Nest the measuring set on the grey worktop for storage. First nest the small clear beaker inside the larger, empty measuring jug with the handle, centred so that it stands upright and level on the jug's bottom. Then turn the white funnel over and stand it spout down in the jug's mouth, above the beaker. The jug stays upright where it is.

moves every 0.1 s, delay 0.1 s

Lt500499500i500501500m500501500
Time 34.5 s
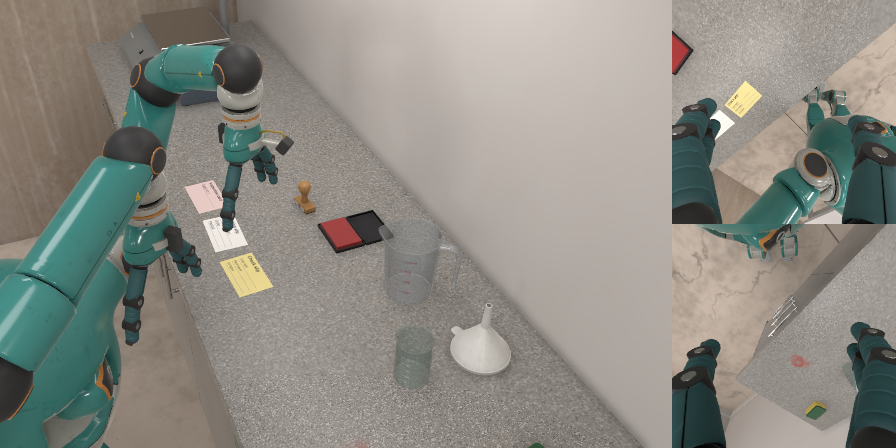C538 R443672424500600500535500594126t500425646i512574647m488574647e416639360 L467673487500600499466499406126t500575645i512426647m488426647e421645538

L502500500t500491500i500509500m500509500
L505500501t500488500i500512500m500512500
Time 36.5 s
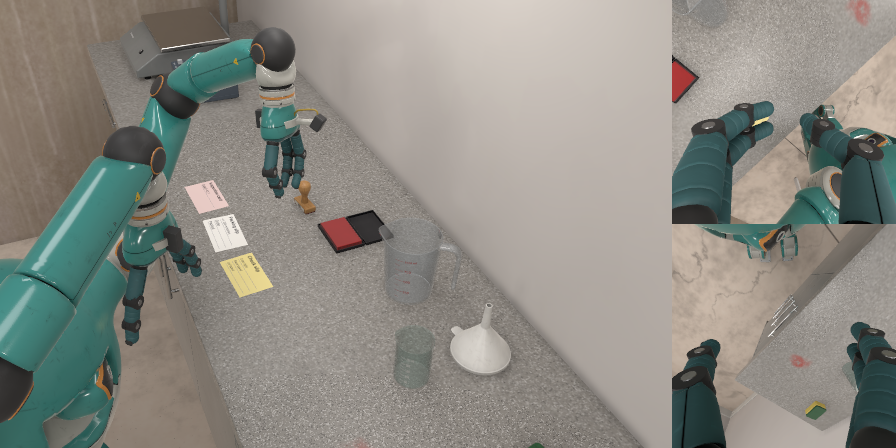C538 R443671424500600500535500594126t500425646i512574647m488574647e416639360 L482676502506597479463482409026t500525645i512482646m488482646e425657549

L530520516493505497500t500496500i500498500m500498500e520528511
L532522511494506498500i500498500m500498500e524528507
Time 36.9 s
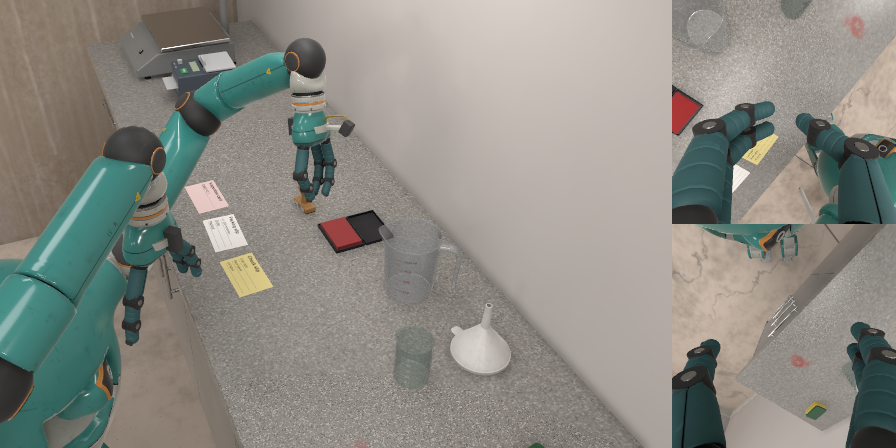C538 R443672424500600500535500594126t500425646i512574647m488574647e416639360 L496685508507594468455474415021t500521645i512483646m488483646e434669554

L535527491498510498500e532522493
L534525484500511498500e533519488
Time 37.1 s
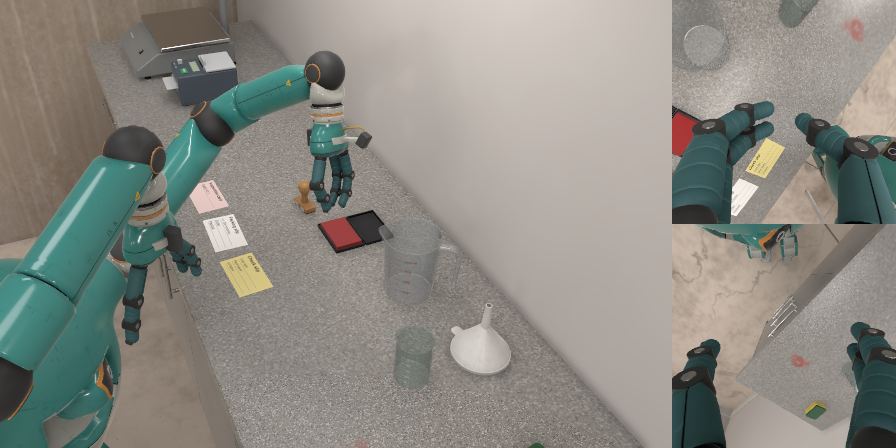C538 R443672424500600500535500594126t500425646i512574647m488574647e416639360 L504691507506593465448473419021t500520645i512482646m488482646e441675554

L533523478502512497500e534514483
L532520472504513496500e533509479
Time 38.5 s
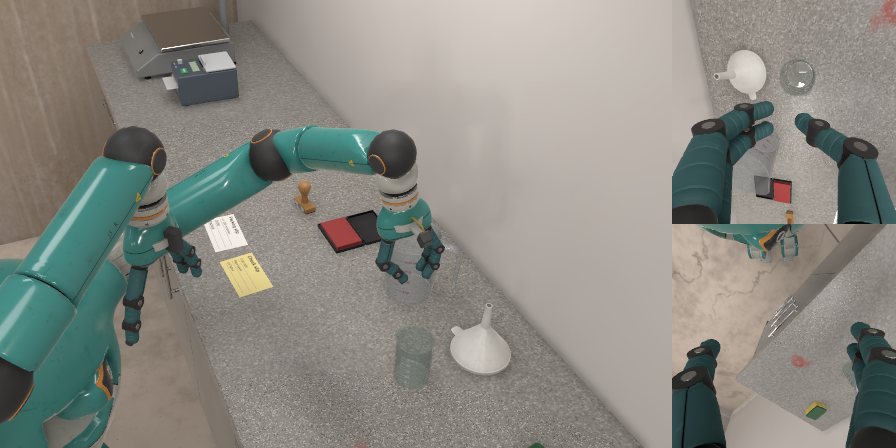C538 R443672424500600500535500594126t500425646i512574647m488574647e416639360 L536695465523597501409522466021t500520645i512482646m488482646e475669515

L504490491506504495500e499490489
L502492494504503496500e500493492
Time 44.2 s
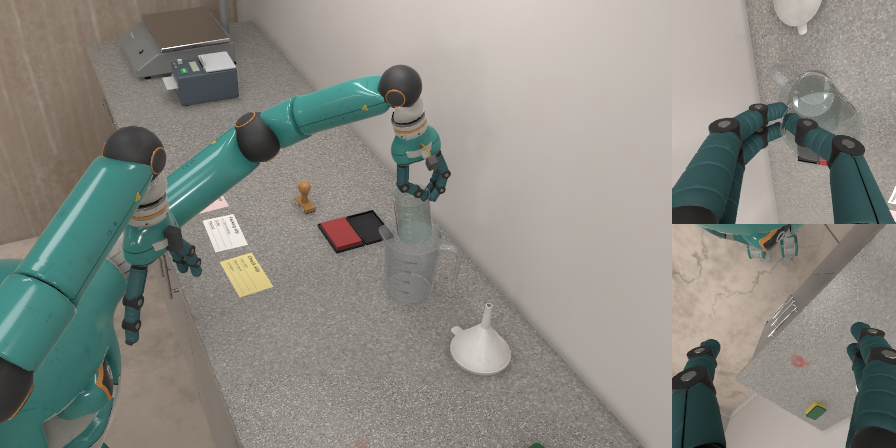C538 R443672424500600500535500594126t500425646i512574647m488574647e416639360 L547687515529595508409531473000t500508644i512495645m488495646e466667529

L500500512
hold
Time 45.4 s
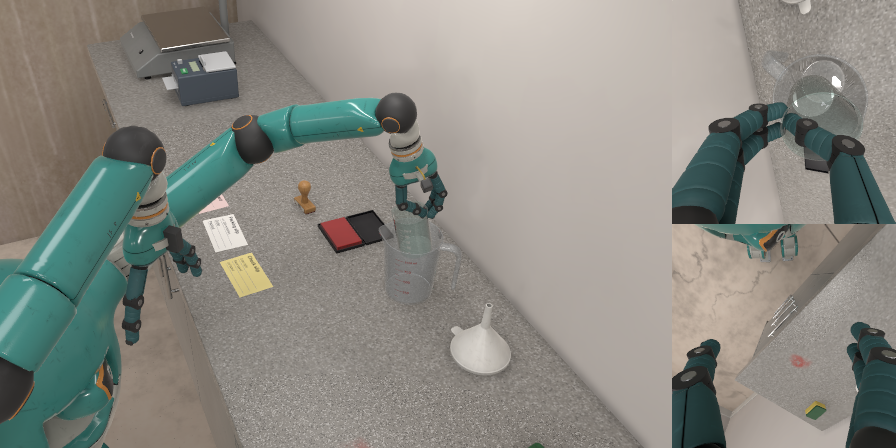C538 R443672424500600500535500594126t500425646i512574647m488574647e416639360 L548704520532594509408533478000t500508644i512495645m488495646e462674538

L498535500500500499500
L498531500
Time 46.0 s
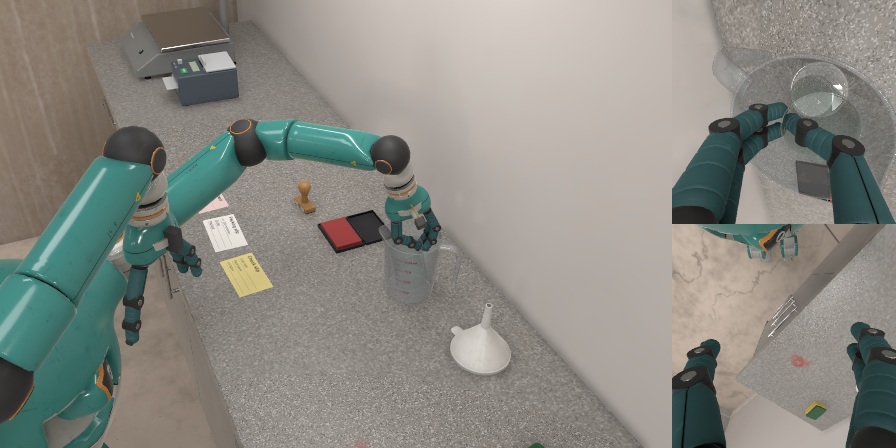C538 R443672424500600500535500594126t500425646i512574647m488574647e416639360 L547724519533594509409534478000t500508644i512495645m488495646e459679544

L500510500
L500506500500500498500
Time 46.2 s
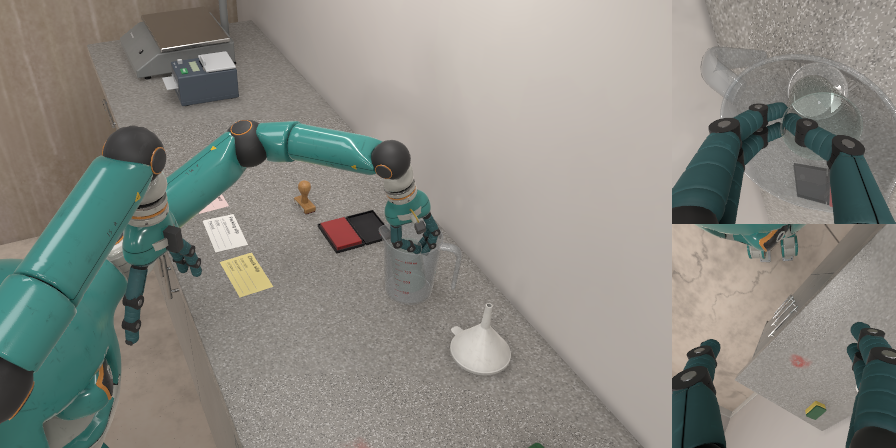C538 R443672424500600500535500594126t500425646i512574647m488574647e416639360 L547727519532594509408533478000t500508644i512495645m488495646e459680543

L501503501501500495500
L501502501502500493500
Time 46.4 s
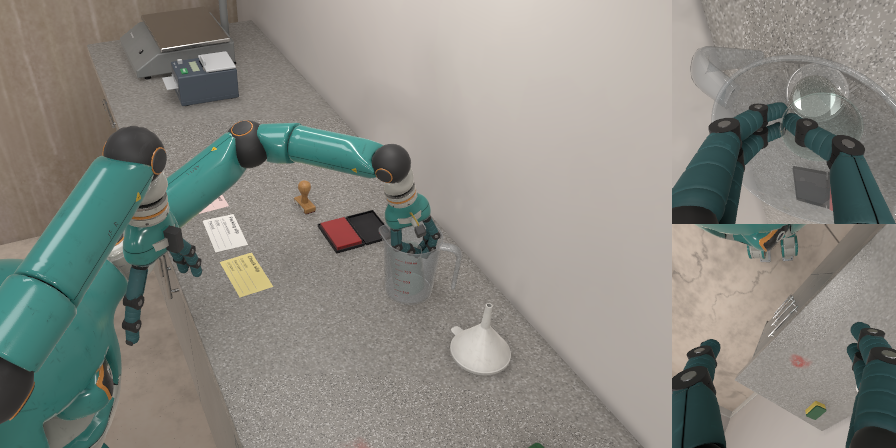C538 R443672424500600500535500594126t500425646i512574647m488574647e416639360 L547728519533594509409534478000t500508644i512495645m488495646e459680544

L501502501503500492500
L501502501503500492500
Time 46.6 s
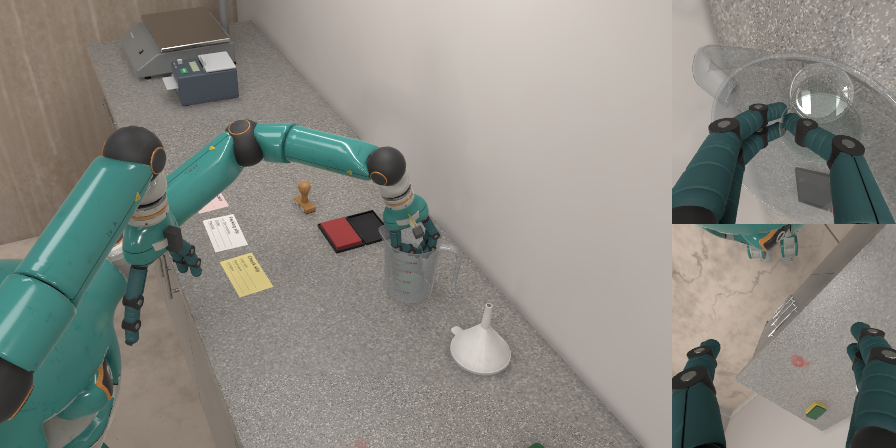C538 R443672424500600500535500594126t500425646i512574647m488574647e416639360 L547729519537592511410539479000t500508644i512495645m488495646e457680545

L501502500503500492500
L501502501502500492500
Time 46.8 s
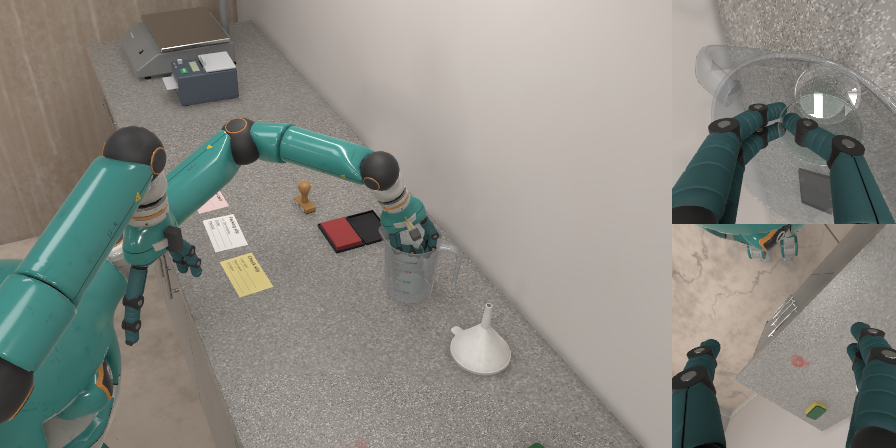C538 R443672424500600500535500594126t500425646i512574647m488574647e416639360 L548729520543589513413545480000t500508644i512495646m488495646e455680547

L501502501502500493500
hold
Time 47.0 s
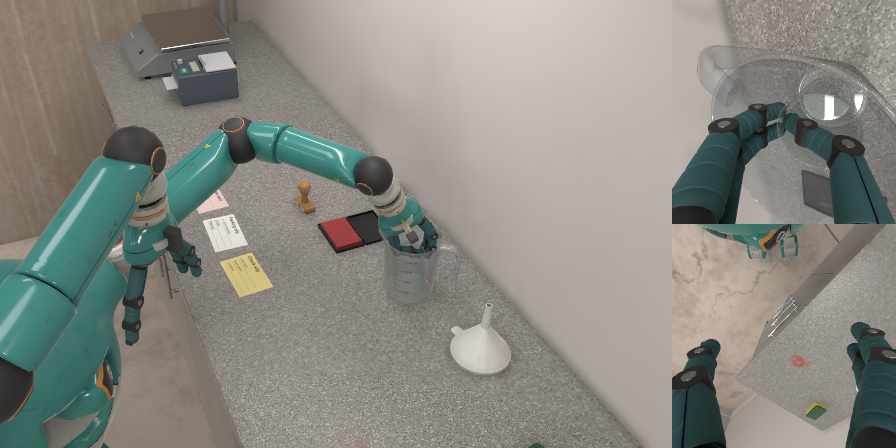C538 R443672424500600500535500594126t500425646i512574647m488574647e416639360 L548729520548587514416550480000t500507644i512494646m488495646e454681548

L501501500501500498500t500483491i500515493m500515492
L500501500t500494498i500505498m500505498
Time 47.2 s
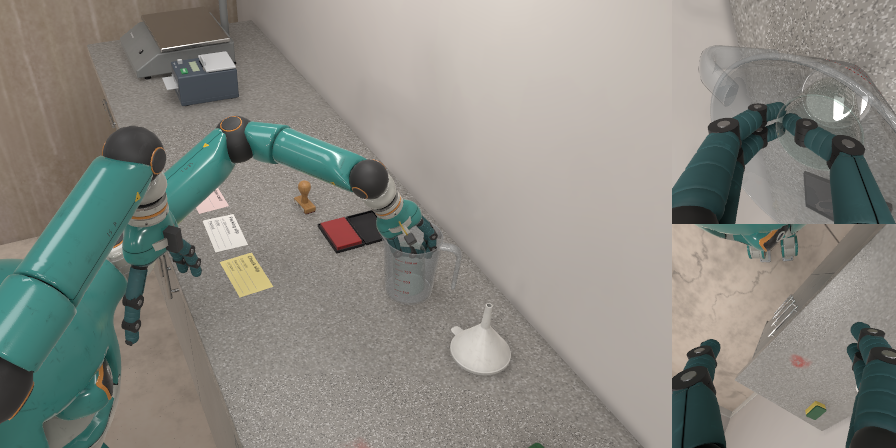C538 R443672424500600500535500594126t500425646i512574647m488574647e416639360 L548729520551585515417553481000t500507643i512494646m488494646e453681549

L499501500t500501500i500499500m500499500
L499501500t500502500i500499500m500498500
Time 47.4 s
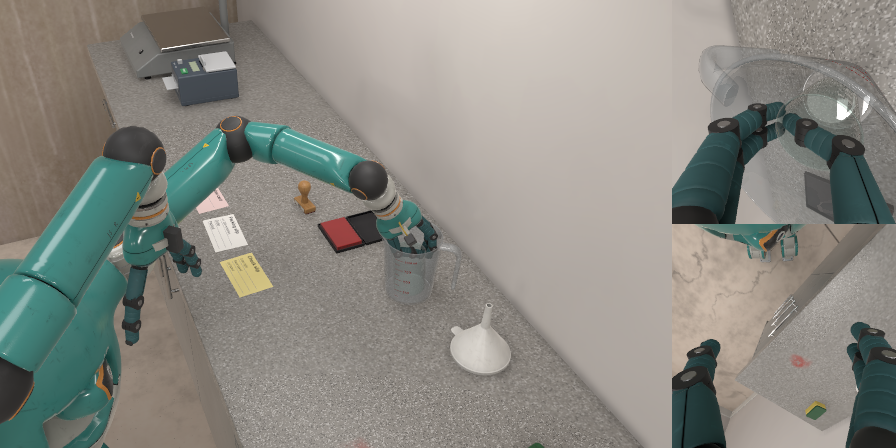C538 R443672424500600500535500594126t500425646i512574647m488574647e416639360 L548729520552584515418554481000t500507644i512493646m488494646e453681549

Lt500502500
Li500500499
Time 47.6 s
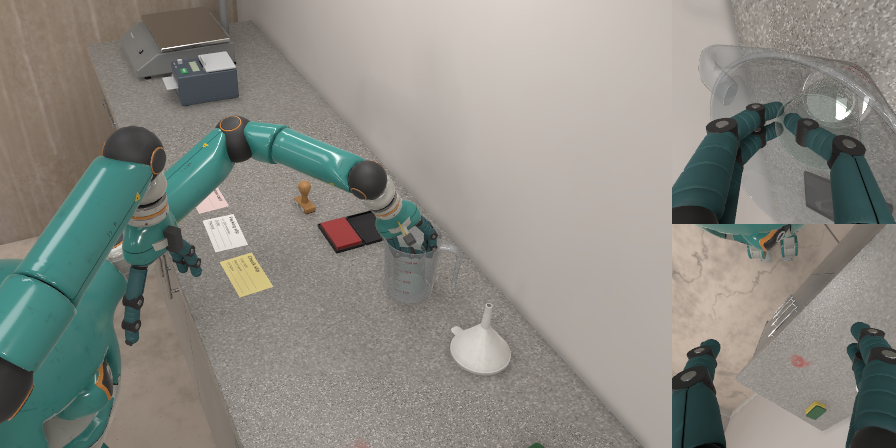C538 R443672424500600500535500594126t500425646i512574647m488574647e416639360 L548729520552584515418554481000t500509644i512492647m488492647e452681549

hold
Lt500501500
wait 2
L500494500t500502500i500501499
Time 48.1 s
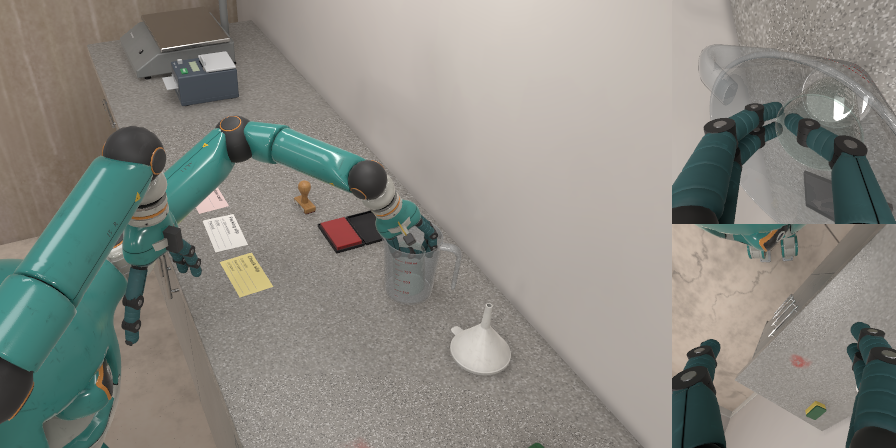C538 R443672424500600500535500594126t500425646i512574647m488574647e416639360 L548729520552584515418554481001t500509644i512491646m488492646e452681549

L500486500
L500478499
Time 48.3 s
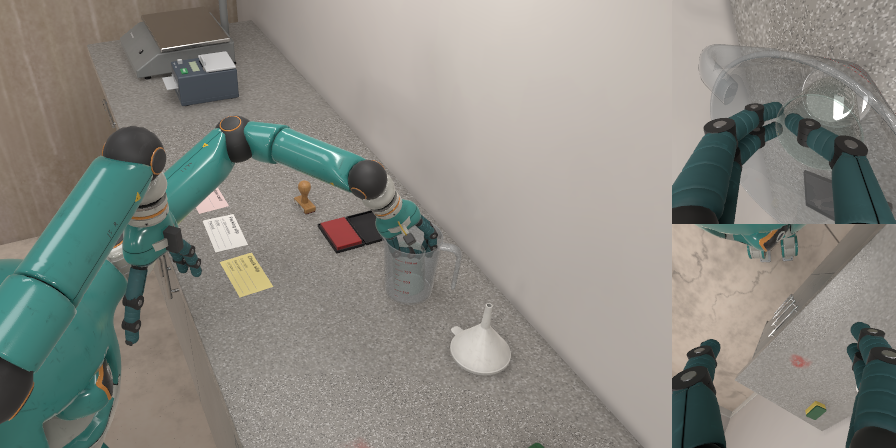C538 R443672424500600500535500594126t500425646i512574647m488574647e416639360 L548729520551584515418554481002t500510644i512491646m488492646e452681549

L498473498499500500500t500499500
L497463497499499500500t500499501i500498501m500498500
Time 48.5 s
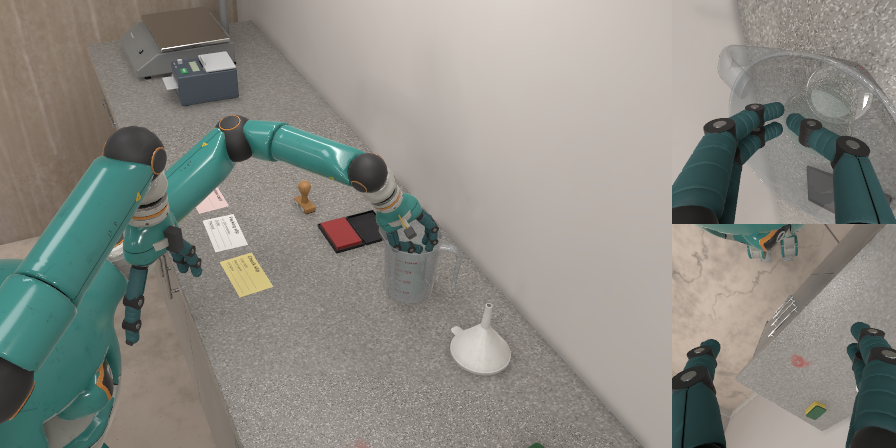C538 R443672424500600500535500594126t500425646i512574647m488574647e416639360 L548724520552584515418554481002t500511644i512492645m488492646e452680549

L497458495497497498500t500505501i500492501m500493500e499491497
L497466483490491491500t500514501i500484501m500484500
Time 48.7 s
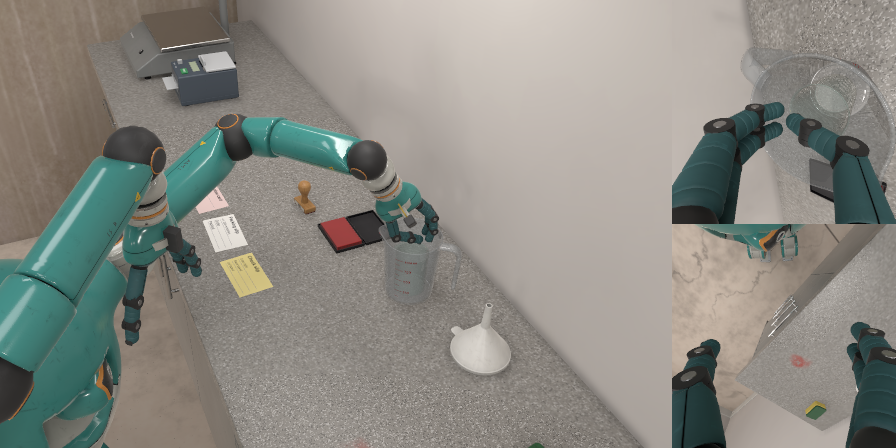C538 R443672424500600500535500594126t500425646i512574647m488574647e416639360 L547716519552584515418554480002t500510644i512492645m488491646e453679548

L498479472483483484500t500515501i500484501m500484500
L500493465477479481500t500511501
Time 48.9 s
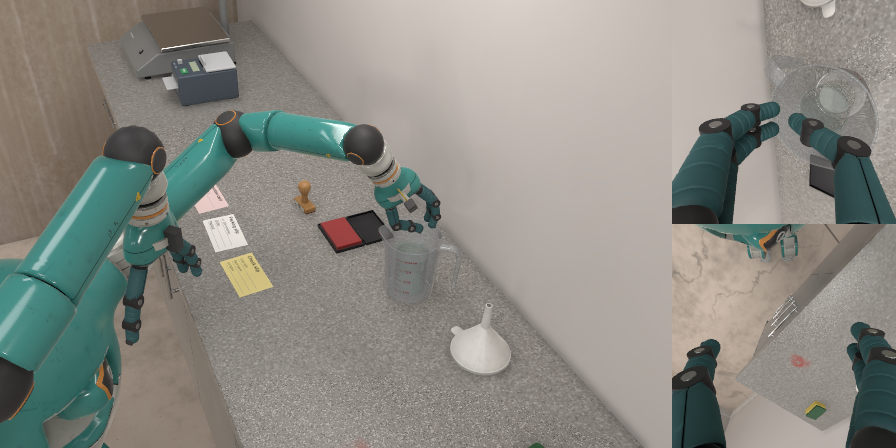C538 R443672424500600500535500594126t500425646i512574647m488574647e416639360 L547708516556582512423557472014t500516645i512485646m488485646e452677548

L501500461472478480500
L501502459469479480500
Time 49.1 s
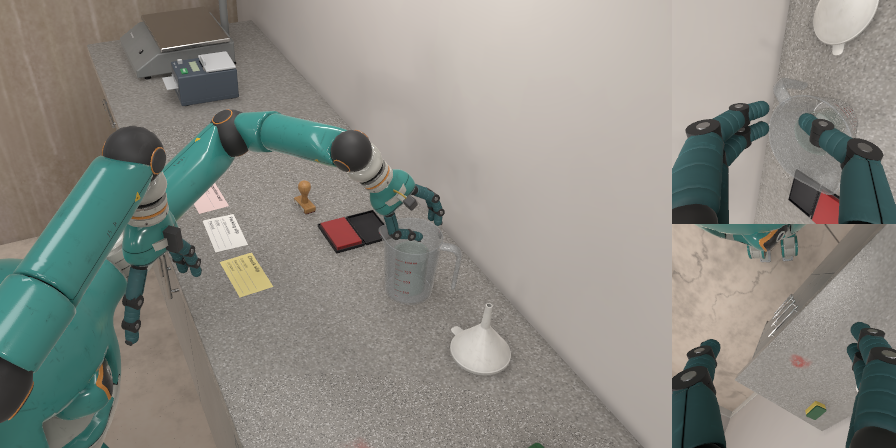C538 R443672424500600500535500594126t500425646i512574647m488574647e416639360 L547706508566575509437560451032t500525645i512476647m488476646e450677549

L501502459467481480500t500501500
L501503461466484482500
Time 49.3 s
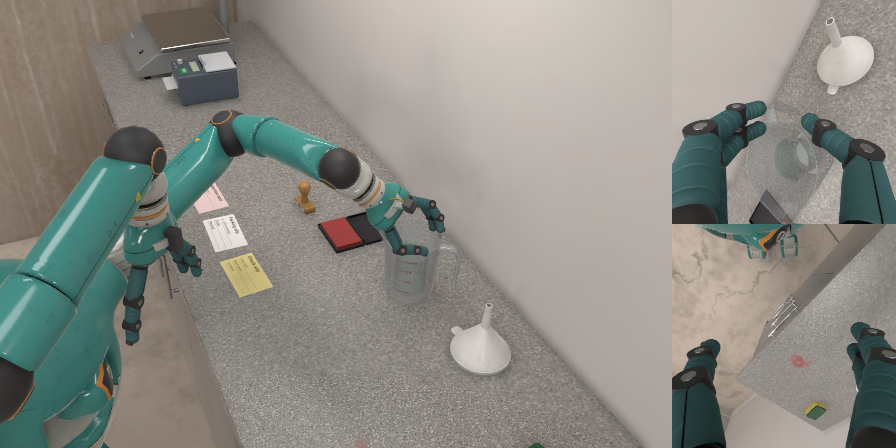C538 R443672424500600500535500594126t500425646i512574647m488574647e416639360 L547706499575566503456554429035t500526646i512474647m488474646e450678550

L502504462466486484500
L507509464467488486500
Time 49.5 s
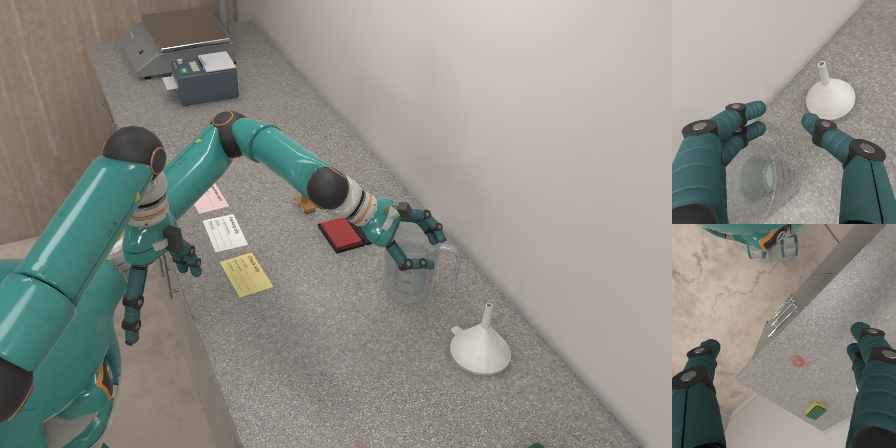C538 R443672424500600500535500594126t500425646i512574647m488574647e416639360 L547706490584555497472539412036t500527646i512474647m488474646e450679550

L513517467470491487500
L521526477480495492500
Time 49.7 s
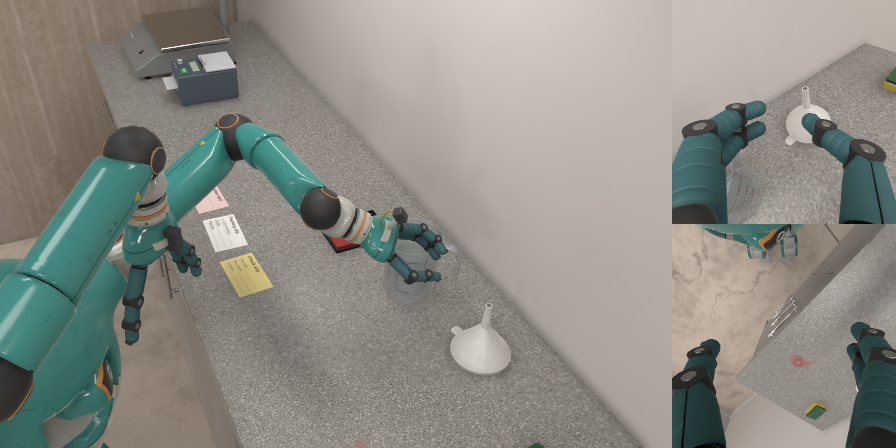C538 R443672424500600500535500594126t500425646i512574647m488574647e416639360 L549708482589544493483518403036t500527646i512474647m488474646e453680548

L526531488491498496500
L524528496e516506487
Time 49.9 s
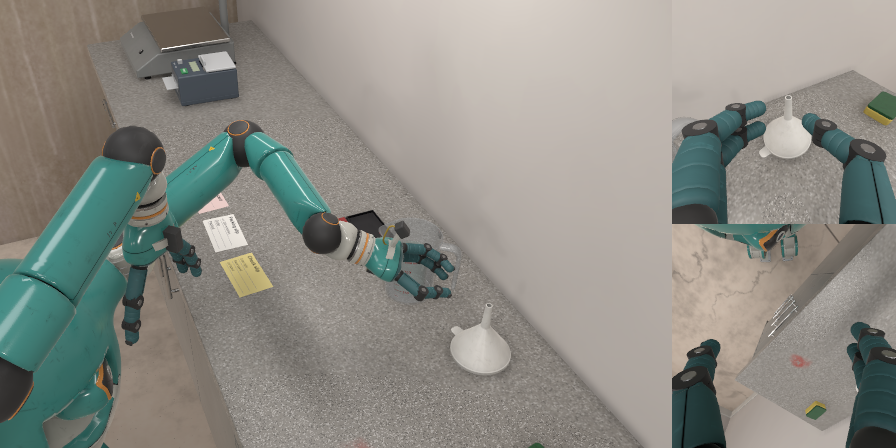C538 R443672424500600500535500594126t500425646i512574647m488574647e416639360 L553713476592537490488502401036t500527646i512474647m488474646e458682545

L517521499e511505491
L508509500e506504495
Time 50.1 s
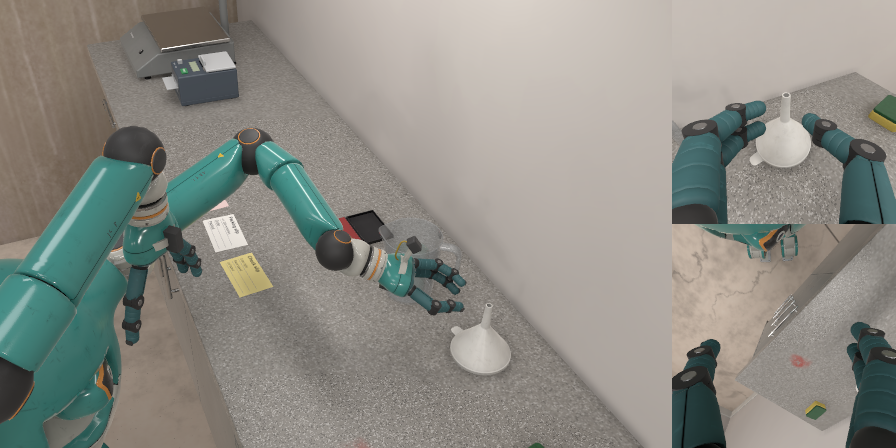C538 R443672424500600500535500594126t500425646i512574647m488574647e416639360 L558720475593536489488500401036t500527646i512474647m488474646e462684542

L502504500
hold
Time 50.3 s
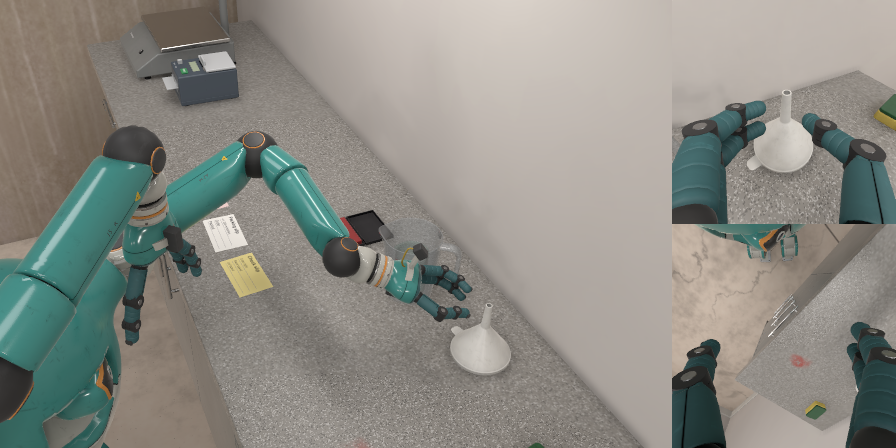C538 R443672424500600500535500594126t500425646i512574647m488574647e416639360 L560722475593536489488500401036t500527646i512474647m488474646e463685541

hold
L507504498t500497500i500503500m500503500
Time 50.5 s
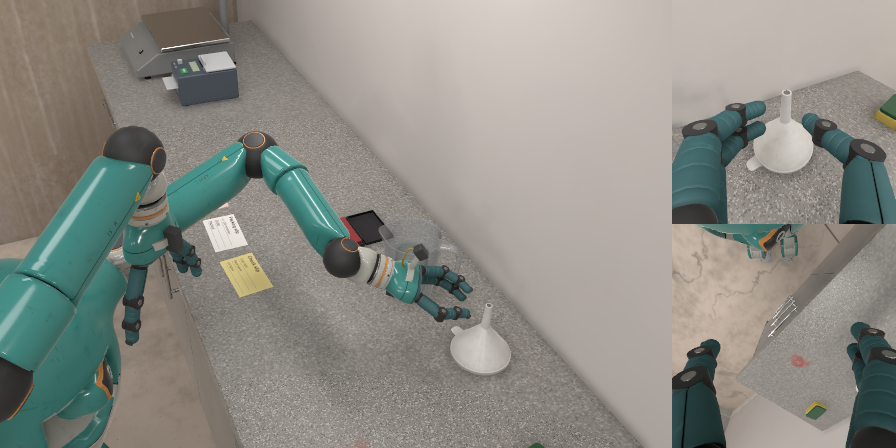C538 R443672424500600500535500594126t500425646i512574647m488574647e416639360 L560722475593536489488500401036t500527646i512474647m488474646e463685541

L514509497t500497499i500502499m500501500
L518512496t500494498i500505499m500504499
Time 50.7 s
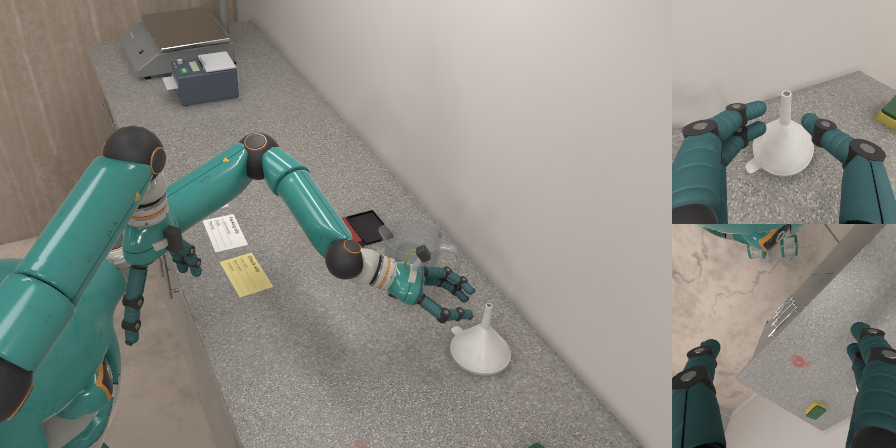C538 R443672424500600500535500594126t500425646i512574647m488574647e416639360 L562723474593536489488501401033t500526645i512475647m488475646e464685540

L518510496t500499500i500501500m500501500
L517507497t500496500i500503500m500503500
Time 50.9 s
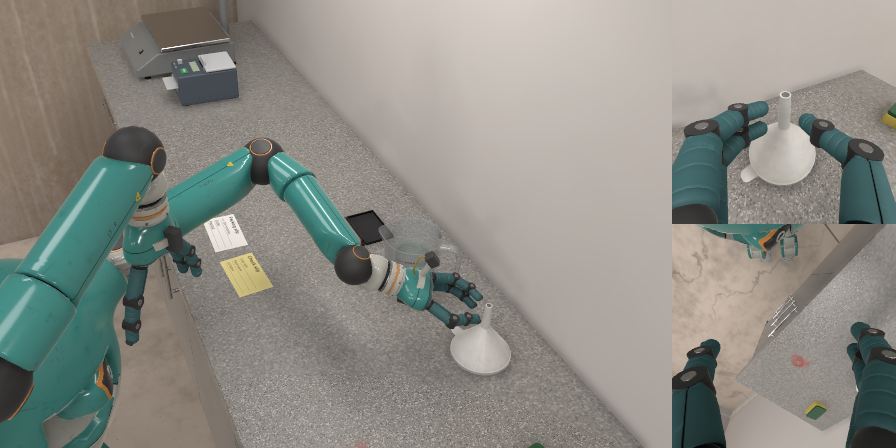C538 R443672424500600500535500594126t500425646i512574647m488574647e416639360 L567726473593536489488501401029t500523644i512477646m488476646e467687538

L514505498t500501501i500500501m500500501
L508503499t500496499i500503499m500503499
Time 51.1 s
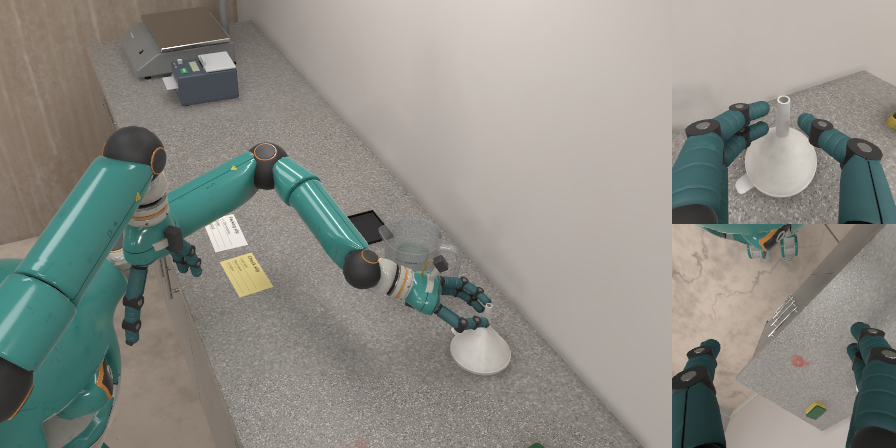C538 R443672424500600500535500594126t500425646i512574647m488574647e416639360 L570727473593536489489501401027t500522645i512478646m488477646e469688536

L502501499499500500500t500496500i500504500m500504500
Li500505500
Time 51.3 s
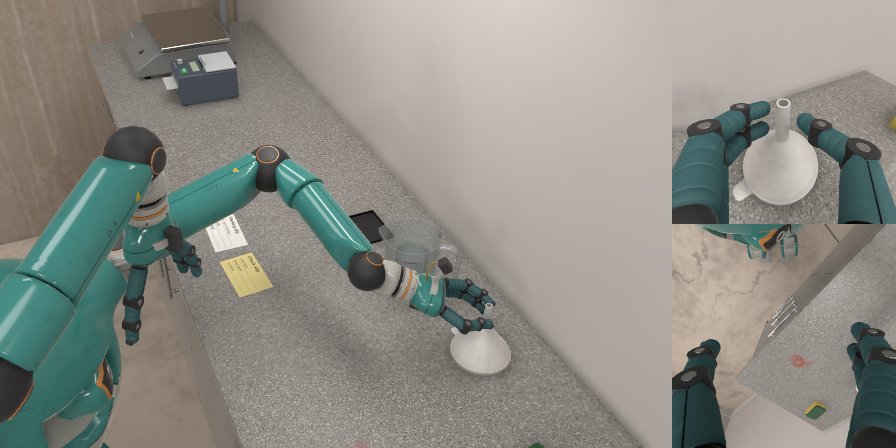C538 R443672424500600500535500594126t500425646i512574647m488574647e416639360 L572728472593536489488500401025t500521645i512479646m488478646e470689535

Lt500497501m500503501
Lt500497501i500504501m500504501
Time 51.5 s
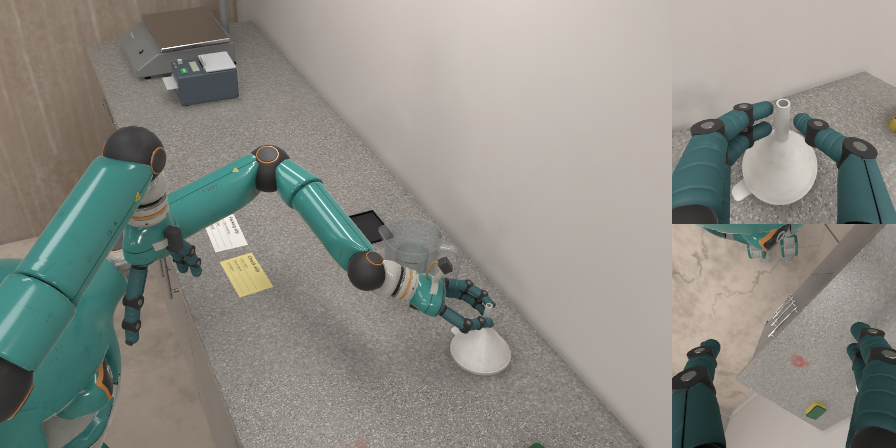C538 R443672424500600500535500594126t500425646i512574647m488574647e416639360 L571728472593536489488500401020t500518645i512482646m488481646e470689535

Lt500496500i500504500m500504500
Lt500495500i500505500m500505500
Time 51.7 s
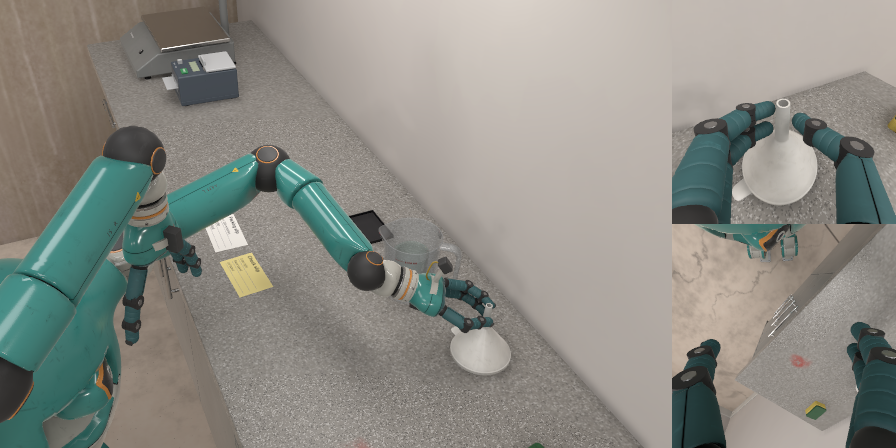C538 R443672424500600500535500594126t500425646i512574647m488574647e416639360 L571728472593536489488500401016t500516645i512484647m488482647e470689535

Lt500498500i500506500m500506500
Lt500498499i500502499m500502499
Lt500493497i500505498m500505498
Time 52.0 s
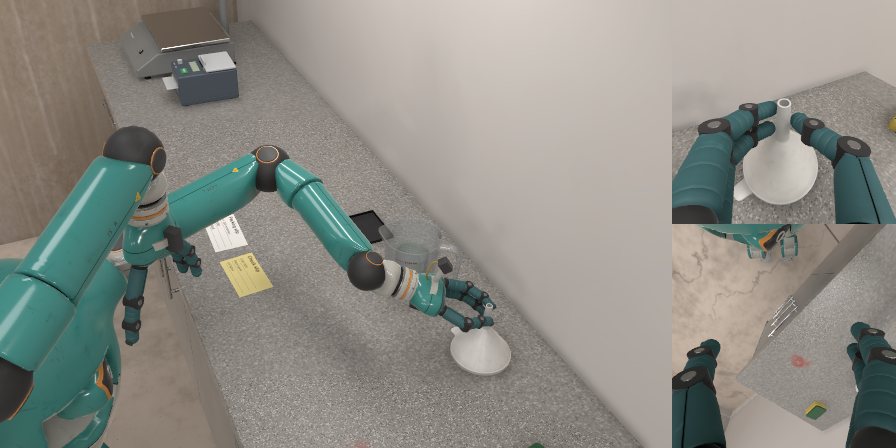C538 R443672424500600500535500594126t500425646i512574647m488574647e416639360 L571728472593536489488500401013t500515646i512486647m488484647e470689535

Lt500489495i500507497m500507497
Lt500489495i500507497m500507497
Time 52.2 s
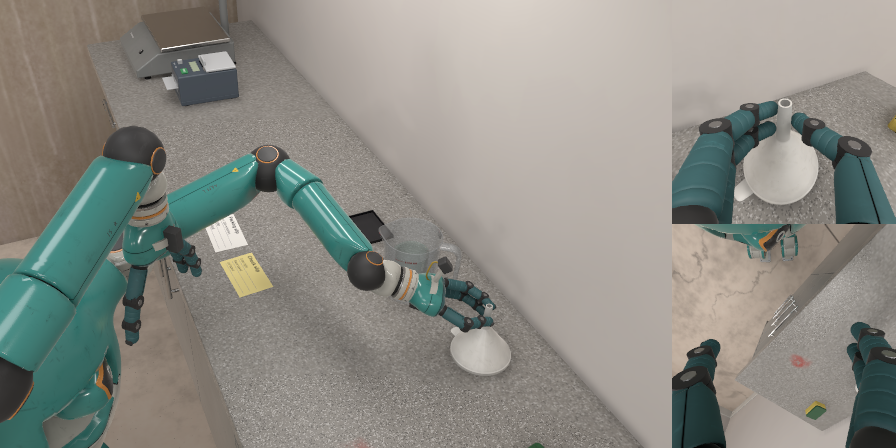C538 R443672424500600500535500594126t500425646i512574647m488574647e416639360 L571728472593536489488500401012t500515645i512486647m488485647e470689535

Lt500489496i500508497m500508497
R501501500501501499500t500504500i500496500m500496500 L500499500
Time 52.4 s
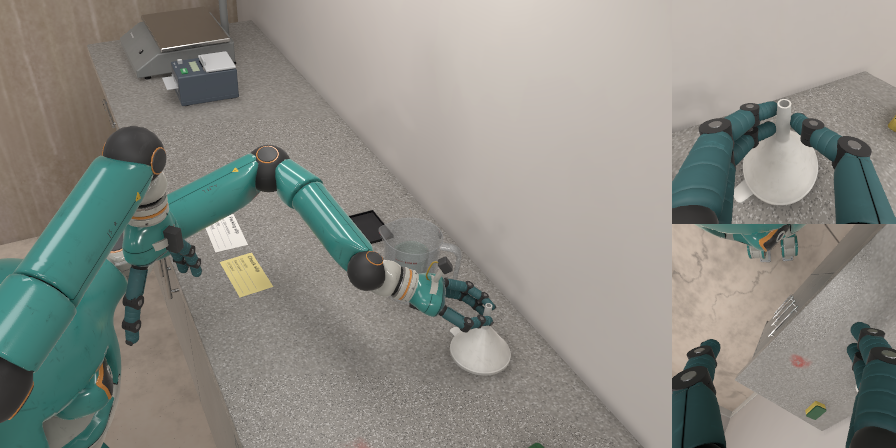C538 R443672424500600500535500594126t500425646i512574647m488574647e416639360 L571728472593536489488500401011t500514645i512487647m488485647e470689535

R509504499503507497500t500512500i500488500m500488500 L497491498
R518509498507515494500 L493484493500501500500
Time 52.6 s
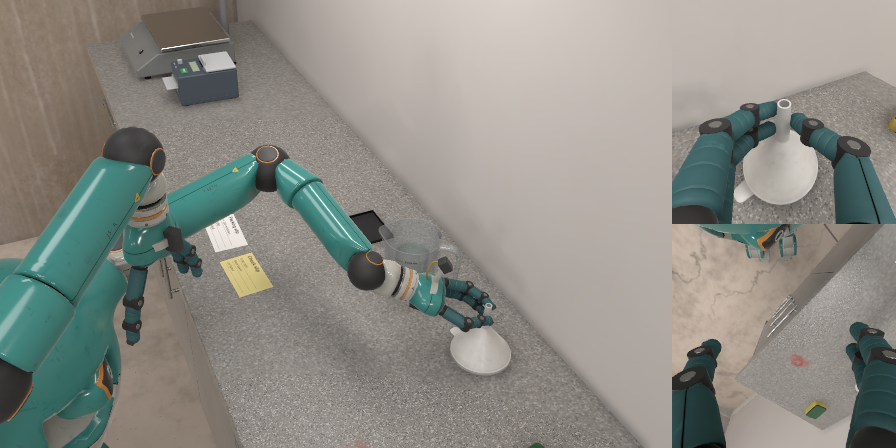C538 R443672424501600501537498593126t500428646i512571647m488571647e416639359 L571728472593536489489500401011t500514645i512487647m488485647e470689535

R528514496513523491500t500510499i500490499m500490499 L483485483500506500500
R537518495518530489500t500507499i500490499m500490499e502516468 L473491474500512501500e492491507
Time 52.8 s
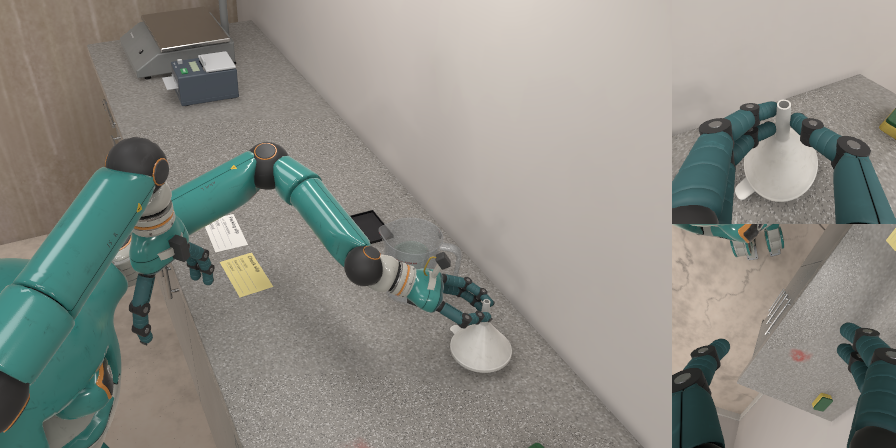C538 R448674424507599507549490586109t500436646i512562647m488562647e416640357 L569724470592536488487500401011t500514645i512487647m488485647e469687535

R541520495521532489500t500506500i500489500m500489500e503520466 L467496469500515501500e491492508
R542521495523532491500t500506500i500488500m500488500e499519467 L464499467500516500500e492496508
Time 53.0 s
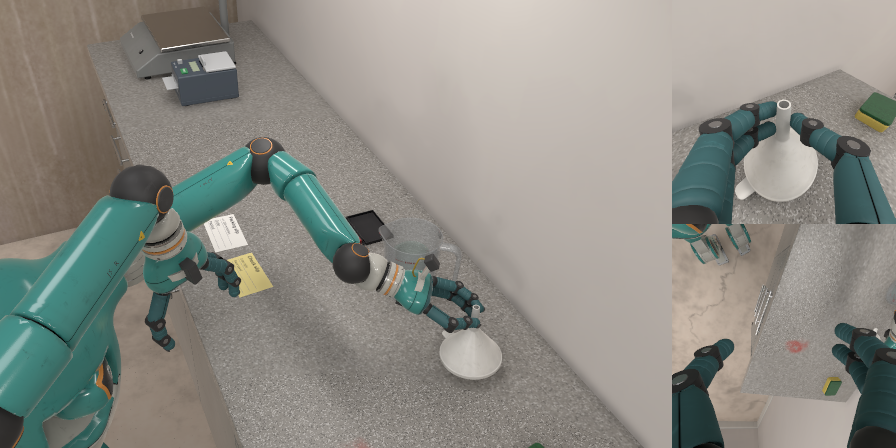C538 R457679423518597518567474570098t500441645i512556646m488556646e417643350 L562722464590537478477500403011t500514645i512487647m488485647e467686537

R542521495526532493500t500506500i500487500m500487500e496518468 L464501466500517500500e493498507
R542522495528531495500t500507500i500488500m500488500e497520470 L466502468500516500500e495499504
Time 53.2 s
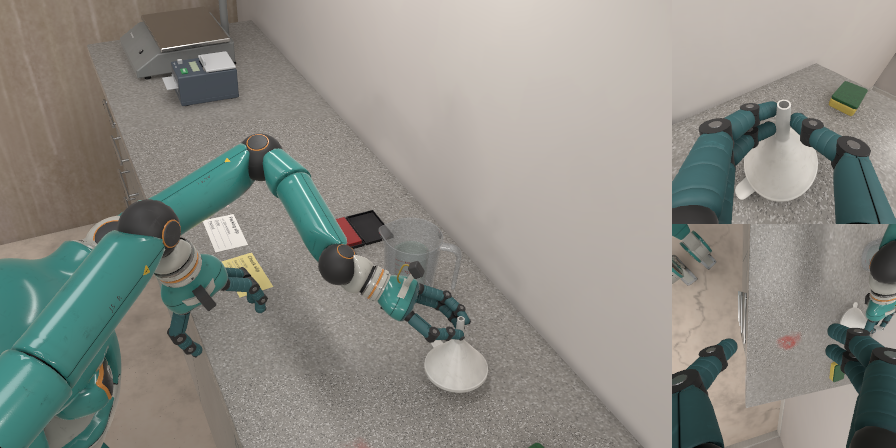C538 R467683422530591529579459545088t500444646i512549647m488549647e417647343 L554722456587536467465500406011t500514645i512487647m488485647e466685539

R542521495530529496500t500508500i500488500m500488500e498521473 L475506476500510499500
R542522496532527498500t500509500i500488500m500488500e500523476 L484513485500505500500
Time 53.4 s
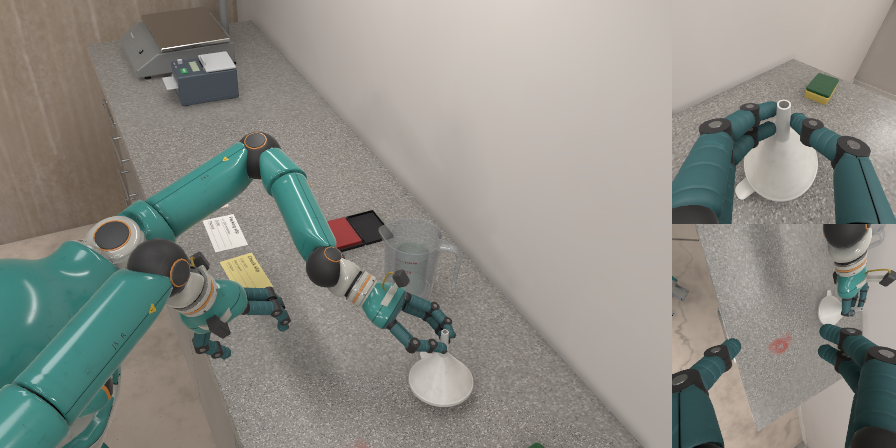C538 R477688422541582540585450516076t500448645i512541646m488541646e416651337 L547722449583536458455500411011t500514645i512487647m488485647e465684540

R542522496533525500500t500509500i500488500m500488500e502524480 L492514492
R543523496535523501500t500509500i500490500m500490500e505527483 L497512497500501500500
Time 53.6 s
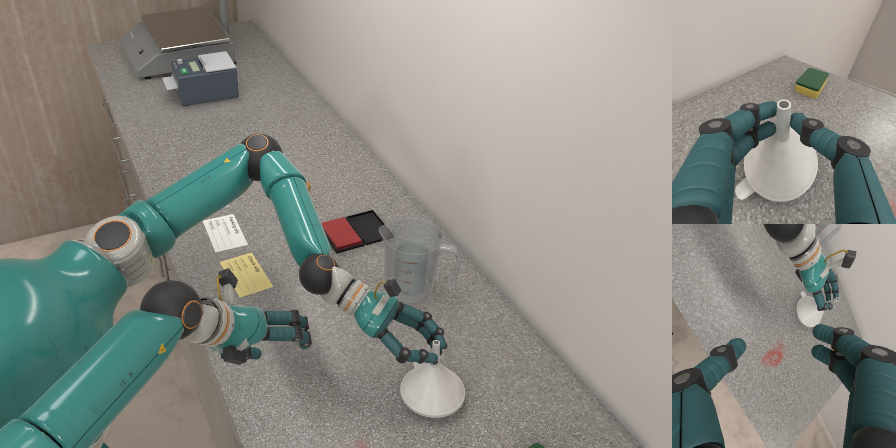C538 R486692421551571549585449487064t500454646i512534647m488534647e416656331 L544726447582536456453500412011t500514645i512487647m488485647e465685539

R543522496536521502500t500510500i500495500m500495500e507529485 L499507499
R542522496537518504500t500512500i500496500m500496500e514539489 Lt500492497i500506498m500506498
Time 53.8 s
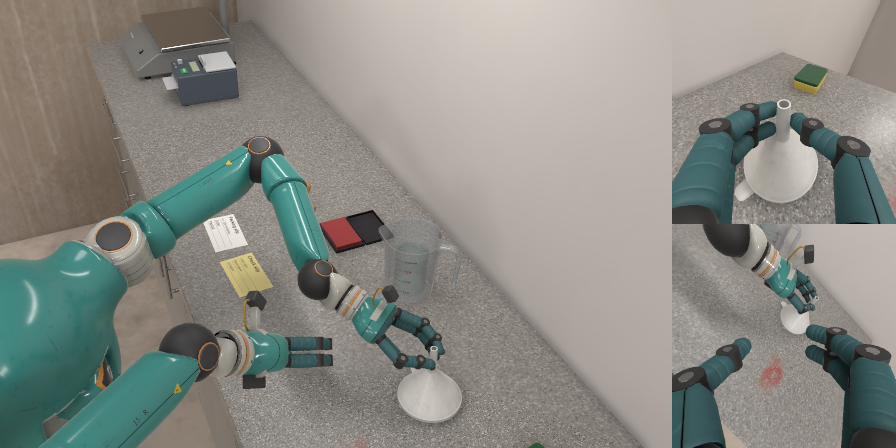C538 R496697420559558556581457460052t500459646i512528647m488528647e417662328 L543728446582536456453500412011t500514645i512487647m488485647e466686539

R543524497538515505500t500512500i500498500m500498500e519555490 Lt500497499i500502499m500502499e500501501
R542526499536512505500t500502500i500497500m500497500 Lt500501500i500499500m500499500
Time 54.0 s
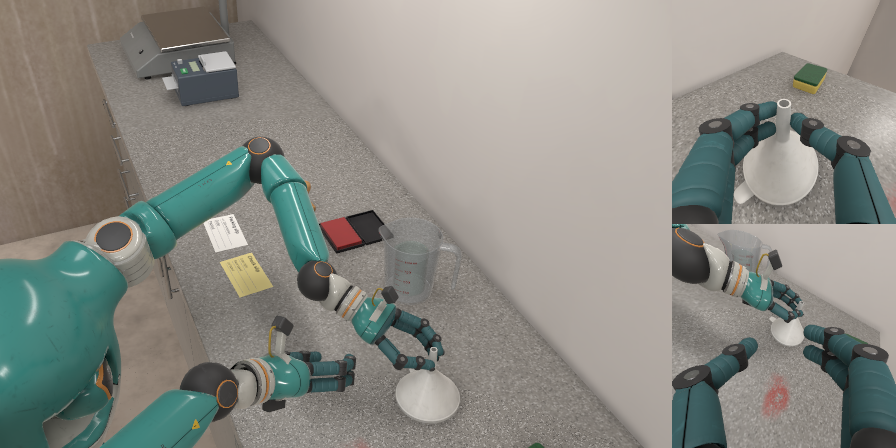C538 R505702419565543562575474440043t500466646i512527647m488527647e420670325 L543728446582536456452500412011t500514645i512487647m488485647e466686539

R537528505527508503500t500504499i500495499m500495499 Lt500502500i500498500m500498500
R530531510515505502500t500502500i500499500m500499500 Lt500503500i500497500m500497500
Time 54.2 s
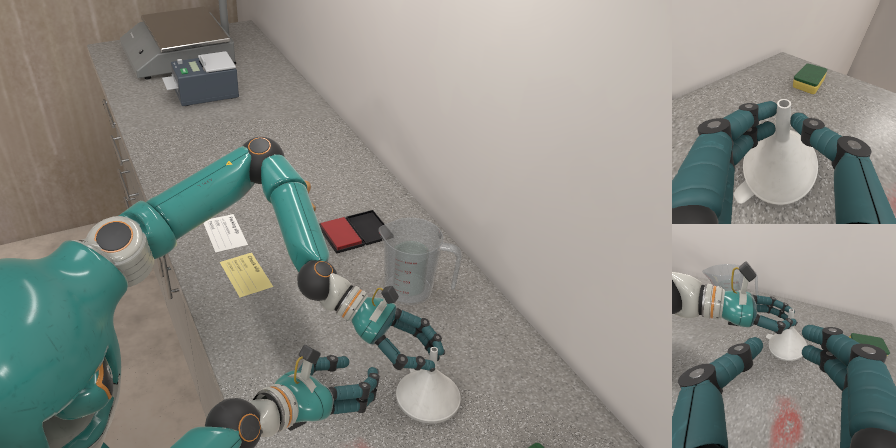C538 R514707420569530566571493430039t500469646i512525647m488525647e425684324 L543728446582536456452500412014t500515646i512485647m488484647e466687539

R520526512507502500500t500506499i500498499m500498499 Lt500504500i500496500m500496500
R512519510t500502500i500502500m500502500 Lt500508500i500493500m500493500
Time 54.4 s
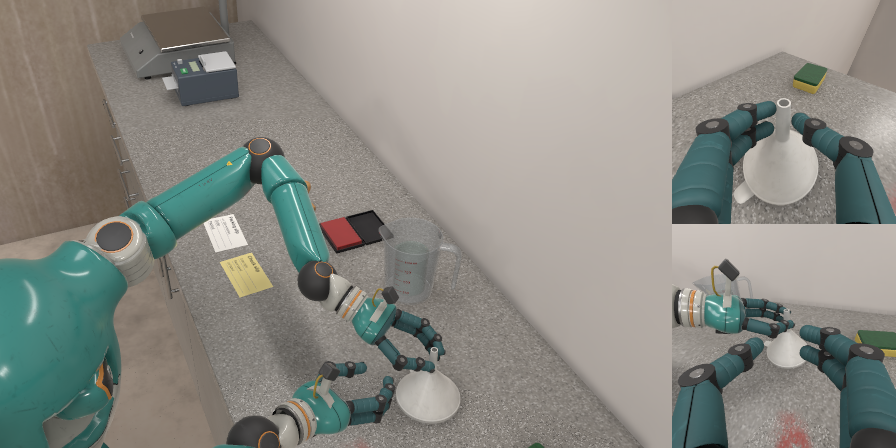C538 R520714422570525567569500428035t500471645i512524646m488524646e429697327 L543728446582536456452500412017t500517646i512484647m488482647e466687539

R506511505 Lm500496500
Lt500504500
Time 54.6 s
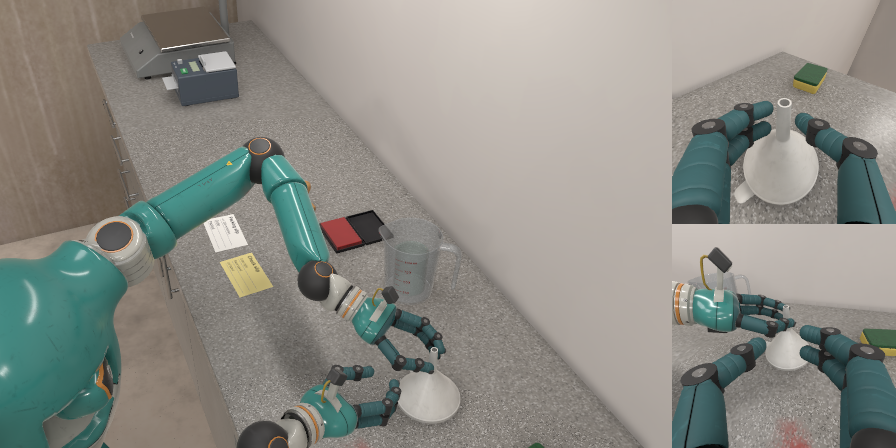C538 R522717424570524567569500428034t500473645i512524646m488524646e432703329 L543728446582536456452500412025t500521646i512480647m488478647e466687539

hold
hold
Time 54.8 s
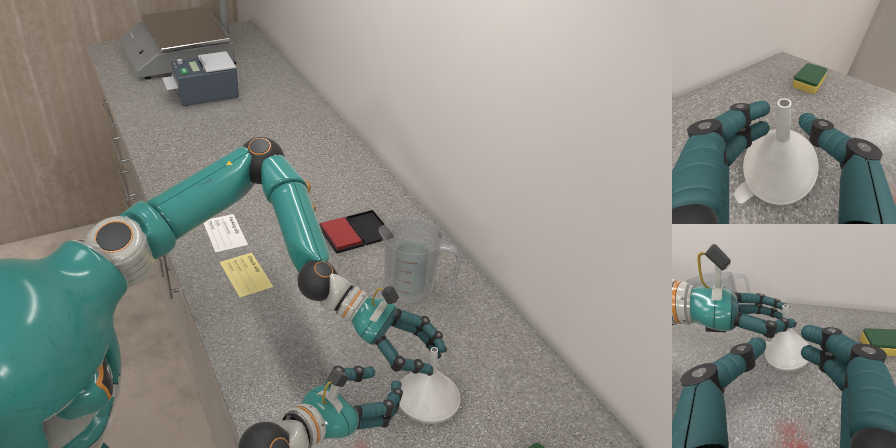C538 R522718424570524567569500428035t500473645i512525646m488525646e432704330 L543728446582536456452500412029t500524646i512478647m488477647e466687539

R501500500 L495490504t500504500i500496500m500496500
R502500501t500503501i500497501m500497501 L490479509t500512500i500488500m500488500
